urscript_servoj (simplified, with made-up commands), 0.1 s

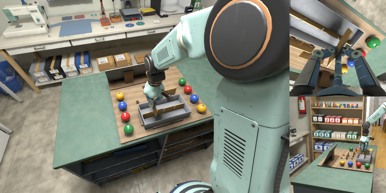R joints -3 15 114 -1 42 -85, 431 25 995, 4 0 -100, 2 100 0, 1, tips 0 -9 147, 6 5 146, -6 6 146. Torso joints 289. Base. Camera 45 187 1536, 62 -19 -76, -30 -95 0
servoj([-0.0572, 0.2611, 1.9887, -0.0125, 0.7299, -1.4882])
rq_move(253)
set_thumb([0.000, -0.009, 0.147])
set_index([0.006, 0.005, 0.146])
set_middle([-0.006, 0.006, 0.146])
set_torso([0.289])
set_base([0.000, 0.000, 0.0000])

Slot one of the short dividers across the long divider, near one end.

servoj([-0.0584, 0.2582, 2.0243, -0.0155, 0.6971, -1.5093])
rq_move(255)
set_thumb([0.000, 0.002, 0.142])
set_index([-0.003, -0.002, 0.140])
set_middle([0.003, -0.001, 0.140])
